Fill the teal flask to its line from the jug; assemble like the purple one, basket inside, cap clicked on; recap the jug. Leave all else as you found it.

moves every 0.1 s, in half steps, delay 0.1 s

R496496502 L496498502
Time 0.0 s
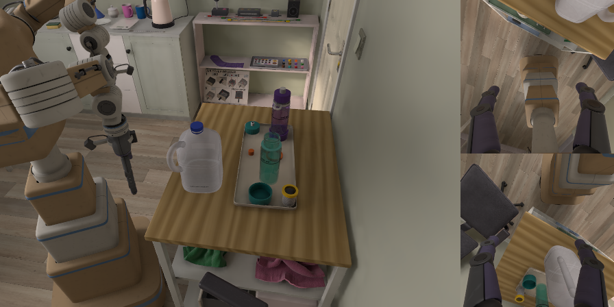C540 R426647404500600500468500595126t500426646i500574647e424555356 L399635473500600500531500405126t500575646i500426647e381546521

R500490504501502497500
R506478508504506494500
R515460512508510494500
R522446516508514494500
R521444519505512497500
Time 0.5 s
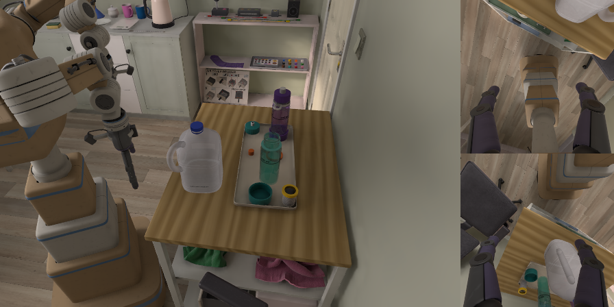C540 R429641406503600504474497596126t500426646i500574647e423553354 L399635473500600500531500405126t500575646i500426647e381546521

R516452519501506502500e492470515
R510468515e494472519
R502486508498502501500e498488510
hold
R497496499
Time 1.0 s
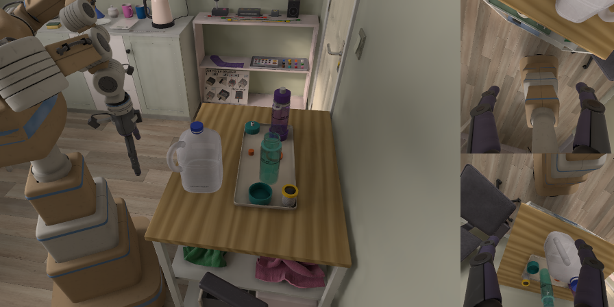C540 R432633409503600504479497598126t500426646i500574647e420546356 L399635473500600500531500405126t500575646i500426647e381546521

hold
B502498496
B506494484
B512489469
B517483455
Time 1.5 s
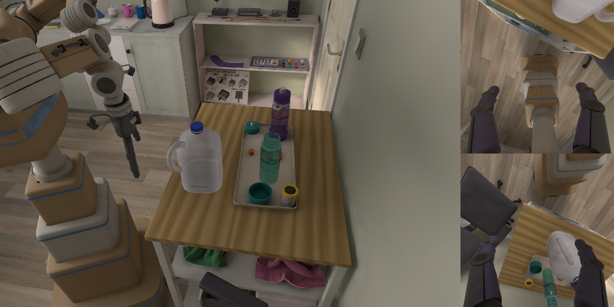C540 R433632405504600504482497598126t500426646i500574647e420546354 L402635471500600500528500404126t500575646i500426647e384546519

B522478444
B525474434
B526473431
B527472428
B526473431
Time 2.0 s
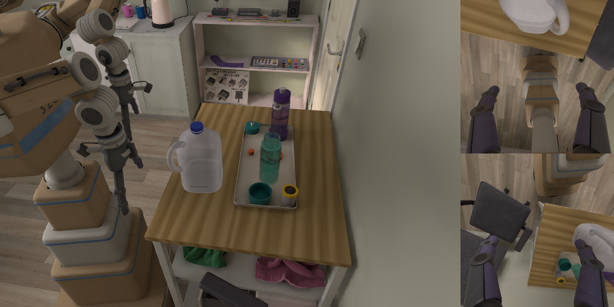C540 R437633374504600503505497600126t500426646i500574647e412547329 L421635445500600500506500400126t500575646i500426647e413546498

B524475436
B520479447
B516484458
B510490474
hold
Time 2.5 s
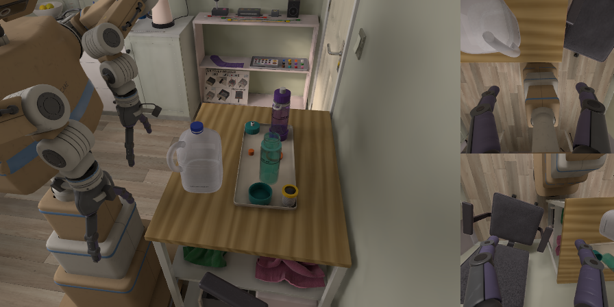C540 R433633347505600503524496597126t500426646i500574647e400546306 L432635419500600500486500401126t500575646i500426647e436546472

hold
hold
R498500501 L498500501 B500500499
R501510497e505530493 L499510498e502518495
R499522498e509552491 L499522498e504532498
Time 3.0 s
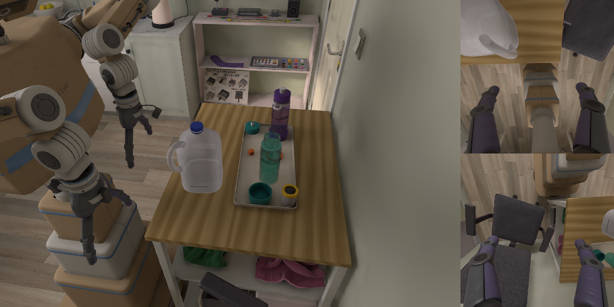C540 R433633346505600502525497597126t500426646i500574647e398546304 L432635418500600500485500401126t500575646i500426647e438546469

R496532502e509562491 L499530503e504542500
R497538504e511566495 L497538504e507550501
R497548504e512574494 L497550504e508558498
R497550504e511572495 L497552504e507558496
R496548502e509566495 L497548504e505556497
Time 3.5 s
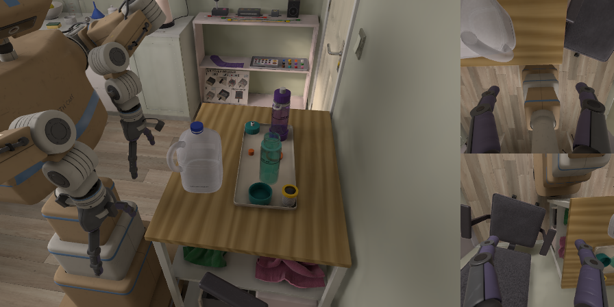C540 R433644346505600502525497597126t500426646i500574647e400563302 L432647418500600500485500401126t500575646i500426647e440558469

R496542502e506556499 L496542502e504550498
R499540503e504548500 L499540503e504548498
R499540503e504544500 L499540503e504548498
R497536504e503542501 L497538504e504546498
R497538504e502544499 L496538502e504546498
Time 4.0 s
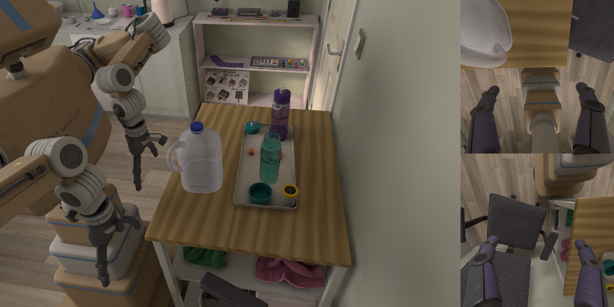C540 R433657346505600502526497597126t500426646i500574647e402578301 L432659418500600500485500401126t500575646i500426647e441571468

R499538503e502544499 L499538503e504546498
R499542503e504546498 L499542503e505550497
R497540504e504544498 L499542503e505550497
R496536502e502540499 L496536502e504546498
R496538502e502542499 L496538502e504548498
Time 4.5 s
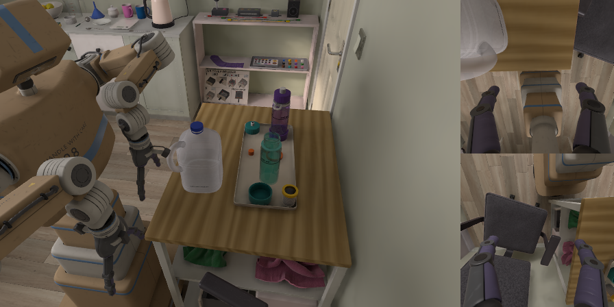C540 R433668346505600502525497597126t500426646i500574647e402589301 L433670418500600500485500401126t500575646i500426647e442584468

R499540503e504546498 L497542504e506550499
R499536503e504544500 L499538503e506548499
R499530503e502538499 L499532503e504544500
R496524502e500532500 L498524501e502538499
R496512502e500520500 L497512504e502524499
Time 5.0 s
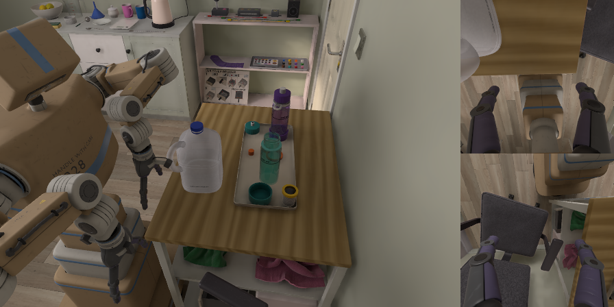C540 R433678346505600502526496597126t500426646i500574647e403600300 L432681418500600500485500401126t500575646i500426647e444597468

Le502510499
hold
L498500501
hold
hold
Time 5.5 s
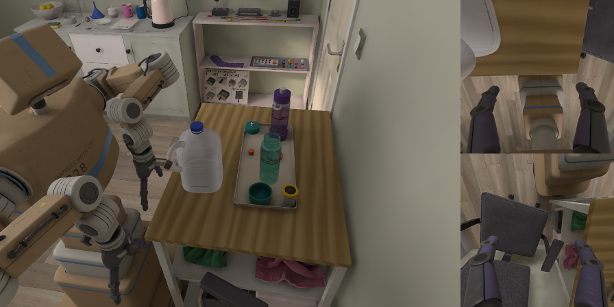C540 R433679346505600502526497597126t500426646i500574647e402602300 L432682418500600500485500401126t500575646i500426647e444599468

L496504509504486498500t500489500i500511500e496494497
L496508513506470495500t500488500i500512500e491486491
L503504510505456493500t500489500i500511500e482474487
L513494498504448494500t500496501i500503501e473462482
L534474474499450494500t500488502i500521502e466454482
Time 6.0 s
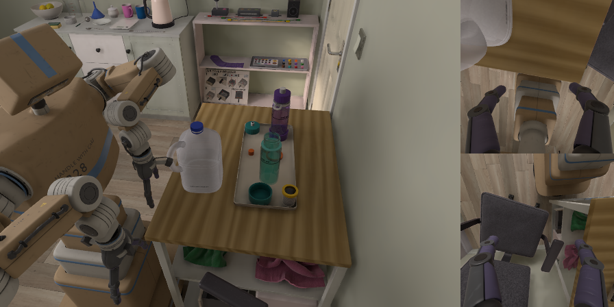C540 R433679346505600502526497597126t500426646i500574647e402602300 L433683420503600504510504401108t500562646i500438647e442596466

L554450452490458494500t500501500i500503500e468460482
L570432439482468496500t500501499
L579424439478476496500t500501499i500501499
L588420448473476496500t500485500i500522499
L591420462469476496500t500496500i500504500
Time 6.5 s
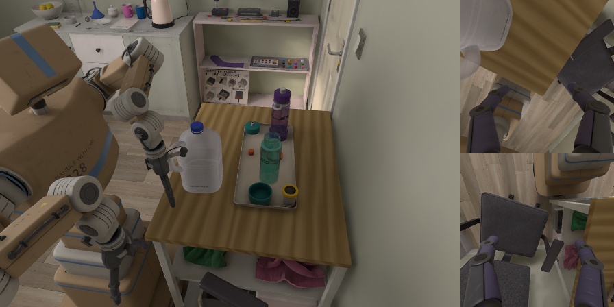C540 R433679346505600502526497597126t500426646i500574647e402602300 L450668405506600493542491409097t500559647i500446648e435587463

L595422487463470494500t500503499i500491499
L597428513459464494500
L596438538458462497500
L590450557459462499500i500496499
L584462571460462500500
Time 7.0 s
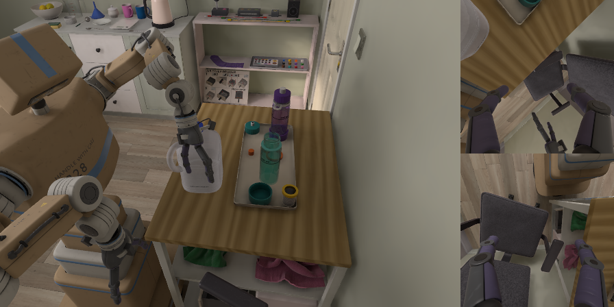C540 R433679346505600502526497597126t500426646i500574647e402602300 L477649406516591463566462435101t500559646i500442647e440586479

L581470584462466501500
L576478596464470500500
L568488602469476500500
L562498608474482498500
L559504611478486496500
